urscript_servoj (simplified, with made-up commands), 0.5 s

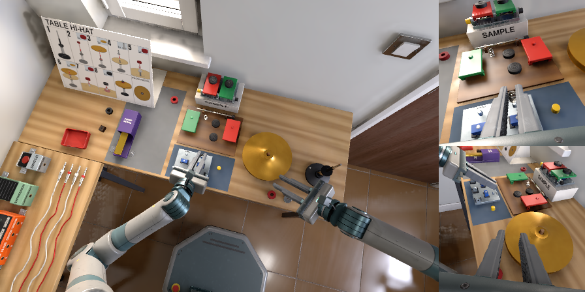R joints 62 60 -97 129 40 -24 -157, 491 -106 154, 34 72 -60, 90 -43 0, 26. L joints -2 30 -33 127 -10 -65 -137, 535 192 61, 80 -7 -59, -9 -100 0, 13. Torso joints 793. Base. Camera 313 74 1051, 27 6 -96, 25 -97 1
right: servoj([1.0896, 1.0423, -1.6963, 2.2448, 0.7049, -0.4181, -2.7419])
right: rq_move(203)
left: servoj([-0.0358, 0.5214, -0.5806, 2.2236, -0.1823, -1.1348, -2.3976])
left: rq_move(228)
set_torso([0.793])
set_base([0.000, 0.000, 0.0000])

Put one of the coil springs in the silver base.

right: servoj([1.0892, 1.0425, -1.6957, 2.2455, 0.7040, -0.4187, -2.7414])
left: servoj([-0.0420, 0.5188, -0.5836, 2.2094, -0.1918, -1.1190, -2.3923])
left: rq_move(255)
